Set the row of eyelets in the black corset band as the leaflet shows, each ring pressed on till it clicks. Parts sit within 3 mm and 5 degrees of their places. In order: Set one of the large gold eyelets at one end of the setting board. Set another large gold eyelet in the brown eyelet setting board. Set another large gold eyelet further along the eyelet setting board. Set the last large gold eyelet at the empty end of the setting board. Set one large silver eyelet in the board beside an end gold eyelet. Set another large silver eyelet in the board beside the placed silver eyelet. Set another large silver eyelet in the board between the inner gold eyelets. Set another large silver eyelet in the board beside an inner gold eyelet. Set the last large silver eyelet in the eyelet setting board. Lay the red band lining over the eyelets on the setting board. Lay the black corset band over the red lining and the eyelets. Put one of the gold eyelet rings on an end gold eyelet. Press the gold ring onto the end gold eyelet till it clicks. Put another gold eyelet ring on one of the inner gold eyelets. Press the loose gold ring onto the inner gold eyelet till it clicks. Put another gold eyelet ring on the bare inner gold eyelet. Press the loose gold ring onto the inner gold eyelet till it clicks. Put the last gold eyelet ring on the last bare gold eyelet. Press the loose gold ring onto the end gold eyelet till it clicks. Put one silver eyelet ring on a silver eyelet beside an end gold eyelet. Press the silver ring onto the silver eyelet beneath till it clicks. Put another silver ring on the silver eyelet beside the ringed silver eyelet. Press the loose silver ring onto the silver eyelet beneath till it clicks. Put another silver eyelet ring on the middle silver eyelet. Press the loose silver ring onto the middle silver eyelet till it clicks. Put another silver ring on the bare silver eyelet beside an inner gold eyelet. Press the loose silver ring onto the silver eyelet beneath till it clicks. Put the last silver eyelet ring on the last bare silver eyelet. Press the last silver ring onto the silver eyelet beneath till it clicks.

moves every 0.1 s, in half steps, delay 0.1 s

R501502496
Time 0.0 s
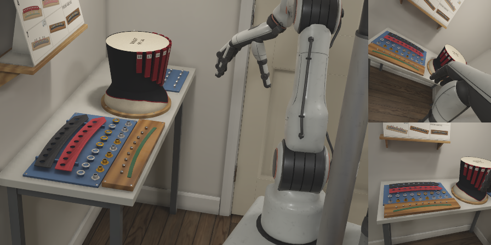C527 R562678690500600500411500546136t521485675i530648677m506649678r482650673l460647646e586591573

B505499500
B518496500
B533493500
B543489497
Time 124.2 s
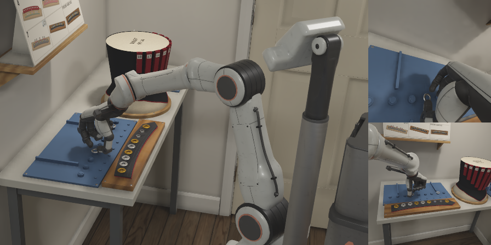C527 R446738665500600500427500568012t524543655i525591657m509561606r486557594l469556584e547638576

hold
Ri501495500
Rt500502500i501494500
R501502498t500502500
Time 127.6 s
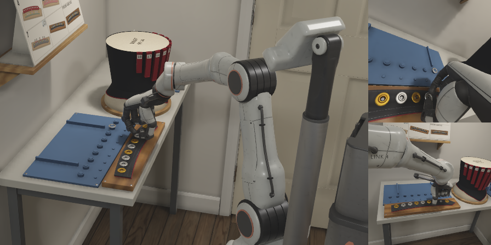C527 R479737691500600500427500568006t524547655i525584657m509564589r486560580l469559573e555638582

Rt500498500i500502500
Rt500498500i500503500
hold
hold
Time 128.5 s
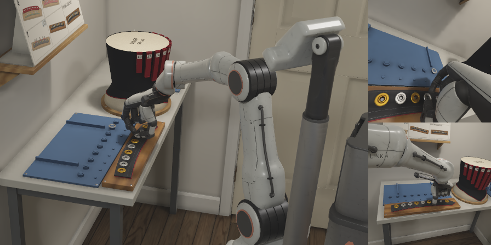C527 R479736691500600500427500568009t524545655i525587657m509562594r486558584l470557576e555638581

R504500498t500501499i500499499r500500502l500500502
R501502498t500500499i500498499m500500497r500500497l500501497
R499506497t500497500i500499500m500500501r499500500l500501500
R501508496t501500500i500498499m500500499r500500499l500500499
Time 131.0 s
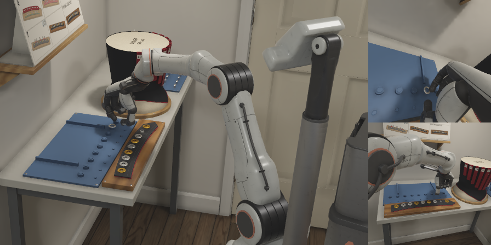C527 R458734708501600499427501568012t524543654i525590657m509562605r486557594l469556584e541651601

R483508511l501500500
hold
hold
hold
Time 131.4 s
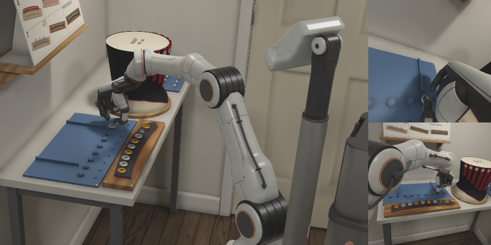C527 R454735711500600500427501568012t524543654i525590657m509562605r486557594l470555585e539652602

hold
hold
R502510497
R502520494
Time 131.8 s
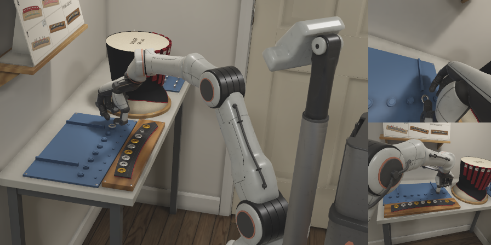C527 R455735711500600500427500568012t524543654i525590657m509562605r486557594l470555584e539652602

R502524494
R501516496t500503500i500497500
R502508497t500505500i501495500
R502504497i501495500
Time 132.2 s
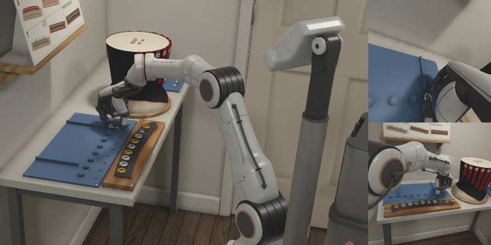C527 R455740711500600500427500568010t525544654i525589657m509562605r486557594l470555584e539652603

Rt500503500i501495500
Rt500502500i500495500
Rt500499499i500498499r500500499
Rt500502498i500497497m500500497r500501496l500500497
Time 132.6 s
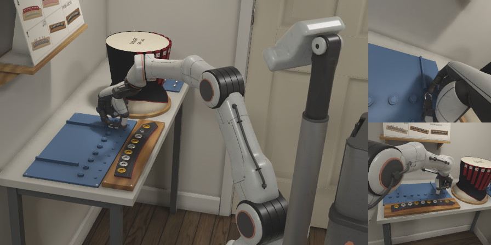C527 R455740711500600500427500568005t524547655i525585658m509562605r486557594l470555584e539652603

R502500497m500499495r500500496l501500496
R503486495t501506498i501495498r500500496
R509474494m500500495r500500496l501501496
R528474487t501507498i501494498m500500495r500500496
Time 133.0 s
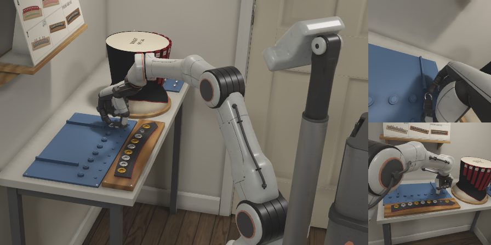C527 R455738710500600500427500568005t525546654i526584656m509561600r486557589l470556581e539652602

R548484479m500500496r500501496l501501497
R565492471t500506498m500500496r500501496l500501497
R575498466m500500496r500501496l500501497
R580500467m500500496r499501496l500501497
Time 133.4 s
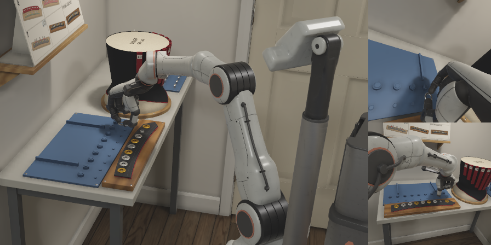C527 R466735706500600501427499568005t525547655i525584657m509561594r486558584l470557576e545647597

R576500469m500501497l500501497
R560500475m500502498r499502498
R541502482
R519502489m500502498r500502499l500501499
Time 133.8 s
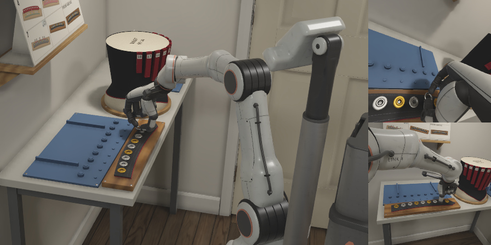C527 R480735700499600501427499568005t525547655i525584657m509563590r486559581l469559573e553641588

hold
hold
hold
R501506498
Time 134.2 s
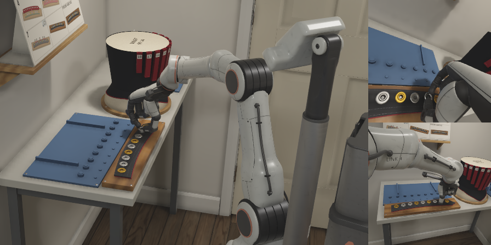C527 R481735700500600500427500568006t525547655i525584657m509564589r486560580l469560572e554640587

R501510498
R502512497
R501508496
hold
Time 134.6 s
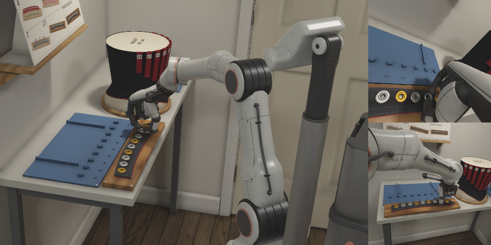C527 R482737700500600500427500568006t525547655i525584657m509564589r486560580l469560572e554640588

hold
hold
Rt500503499i501497499
Rt501500500i500499500
Rt500499500i500501500
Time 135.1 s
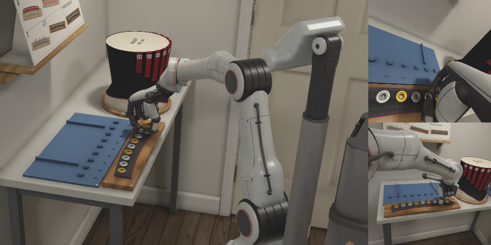C527 R481737700500600500427500568006t525547655i526584657m509564589r486560580l469560572e554640588

Rt500498500i500502500
Rt500497500i500503500
Rt500498500i500503500m500499503r500499502l500499502
Rt499500500i499503500
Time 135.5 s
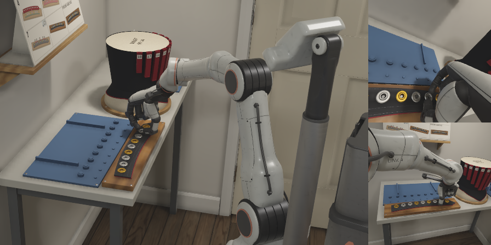C527 R481737700500600500427500568009t525545655i526586657m509564589r486560580l469560572e554640588

Rt500501500r500499502
R501496498m500500501
R501488498
R502486497t500505500i501495500m500499514r500498512l502497511
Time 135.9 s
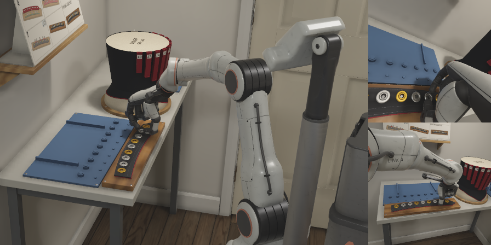C527 R481737700500600500427500568010t525545655i525589657m509563592r486559582l468559574e554640588

R504492498
R506498499i501495500
R504500498t500499500i500499500
R501502496t500500499i500498499m500500498r500500498l500500498
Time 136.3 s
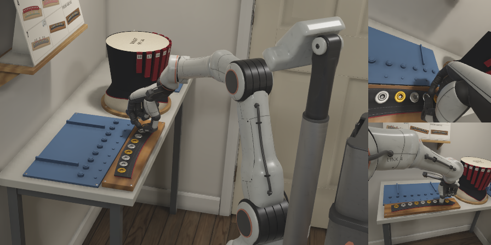C527 R482735700500600500427500568002t525549655i526584657m509562605r486557594l470555585e554640587

R501504496t499500500i500499500m499500500r500500499l500500499
R501512498t500501500i500499500
R501522498t500502499i500498499m500500498r500500498l500500498
R501530496t500501500i499500500m500500501r500500501l500500501
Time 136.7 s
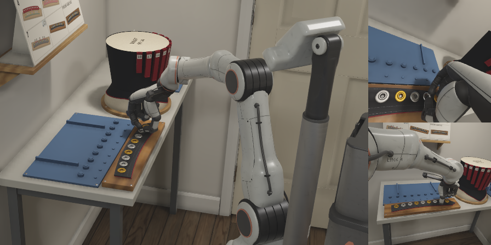C527 R482736700500600500427500568002t524549655i526582656m509562605r486557593l470555584e554640588

R502538494t500502500i499499501m500500498r500500499l501500499
R504542493i500500502m500500497r500501497l501501498
Rm500500495r500500496l501501496
Rm500500496r500501496
